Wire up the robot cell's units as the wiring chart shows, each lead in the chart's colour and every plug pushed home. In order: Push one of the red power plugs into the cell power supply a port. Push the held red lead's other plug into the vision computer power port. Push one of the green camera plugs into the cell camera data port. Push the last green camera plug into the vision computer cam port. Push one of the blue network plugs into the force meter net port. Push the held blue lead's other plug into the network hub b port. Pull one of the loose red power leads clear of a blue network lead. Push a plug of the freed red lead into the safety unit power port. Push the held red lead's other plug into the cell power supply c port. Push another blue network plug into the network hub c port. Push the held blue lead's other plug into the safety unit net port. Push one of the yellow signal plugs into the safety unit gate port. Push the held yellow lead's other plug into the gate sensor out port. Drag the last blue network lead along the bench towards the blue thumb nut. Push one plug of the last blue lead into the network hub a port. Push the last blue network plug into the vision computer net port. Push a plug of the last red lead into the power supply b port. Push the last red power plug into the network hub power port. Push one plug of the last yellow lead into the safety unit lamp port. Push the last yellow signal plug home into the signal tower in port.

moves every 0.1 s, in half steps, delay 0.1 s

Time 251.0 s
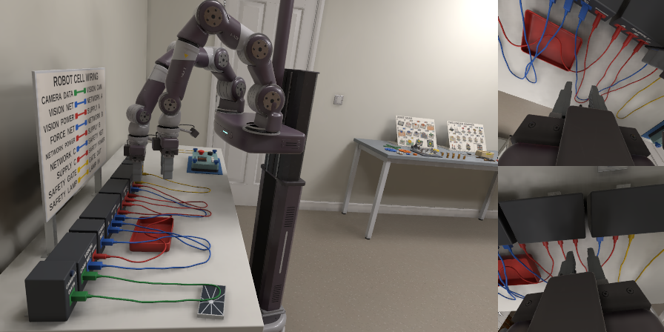C517 R412605526500600500472500596028e439488559 L442588498500600499455501589034e468466508

R508462613503478500500 L490476621503470500500
R508462613503478500500 L490476618503470500500
R506462614503476500504 L491478611503472500500
R506462614503476500500 L494484584503480500500
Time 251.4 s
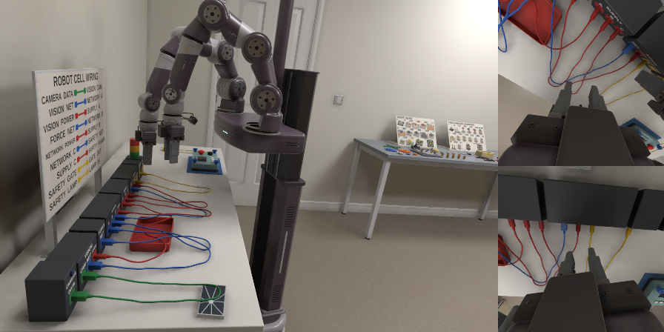C517 R413596551500600500457500590032e439476573 L439583524500600499436501577034e469463524

R508462613503478500500 L497490554503488500500
R509462611503478500500 L497494527
R509462611503478500503 L500496508501496501500
R509462609503478500500 L503498500501498501500
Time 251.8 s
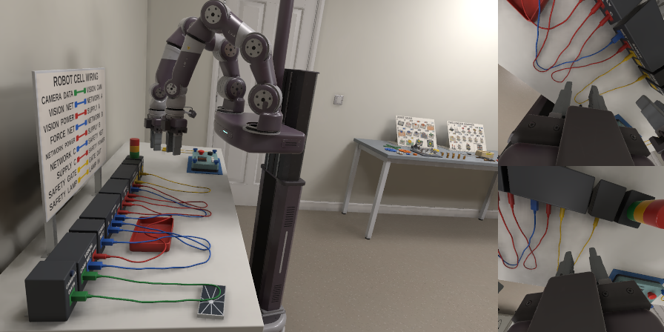C517 R414588575500600499442500581035e442466589 L438581534500600499430501572034e470463528

R509466600503480500500 L503498500
R506474576503486500500
R504482549503490500500
R502492524
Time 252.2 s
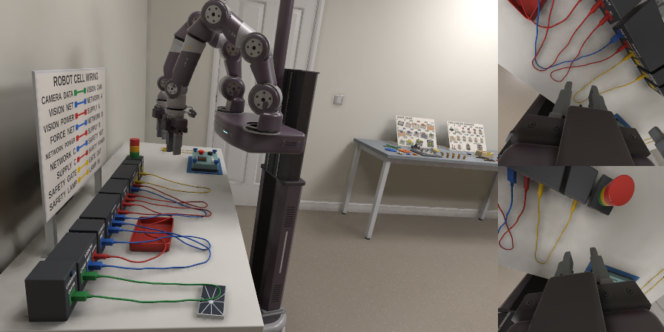C517 R415582593500600499432501573035e445461600 L438581534500600500430500571034e470463528

hold
R503498500
hold
hold
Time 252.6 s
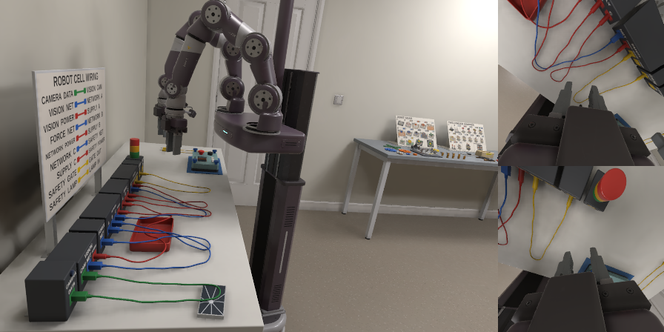C517 R415581595500600500431500572035e445461600 L438581534500600500430500571034e470463528

hold
B500498498
B500491491
B499481481
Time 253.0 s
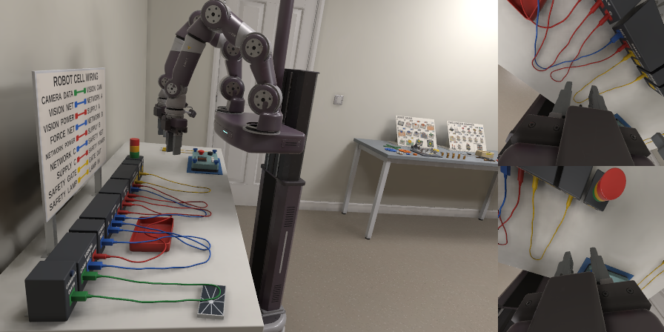C517 R415581596500600500431500573035e445461603 L438581535500600500430500572034e469463530

B498470471
B497461462
B496453454
B496446447
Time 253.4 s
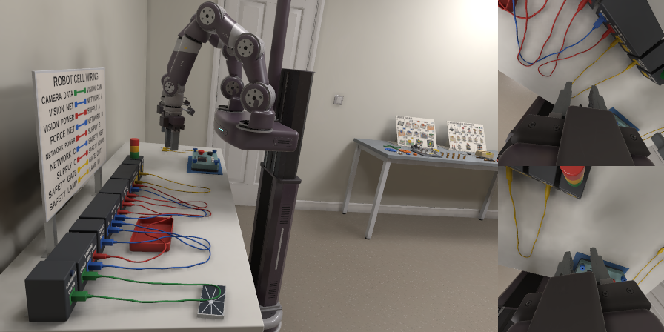C517 R414581619500600500439500579035e445461626 L431581556500600500438500578034e461463551

B495441442
B494437438
B494435435
B494434434
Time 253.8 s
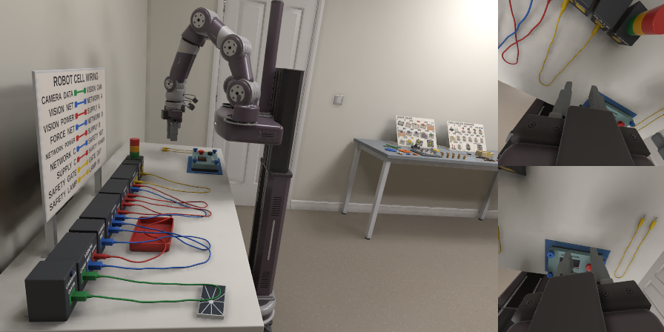C517 R419581662500600500454500589035e451461664 L424581597500600500453500588034e453463587

B493434435
B494437438
B495441442
B496448448
